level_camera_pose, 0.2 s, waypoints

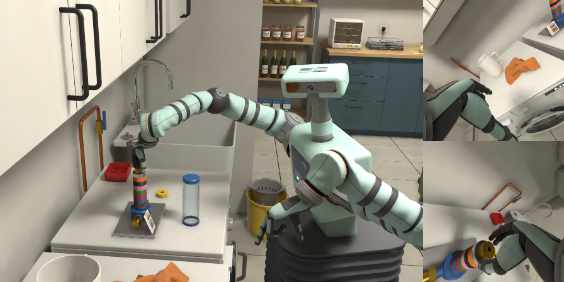R -223 630 1394, 0 100 0, -48 0 88, 39, tips 13 13 104, 20 65 105, 6 65 105. L 164 565 875, 0 100 0, 99 0 16, 61, tips 13 10 103, 13 -89 104, 5 -37 63. Base. Camera 832, 1 36 93, 100 -2 0
R444658598500600500452500588039t500500500i500500500m500500500 L541641469500600500599500516061t500500500i500500500m500500500 B500500500

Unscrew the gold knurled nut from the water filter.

R444658598500600500452500588040
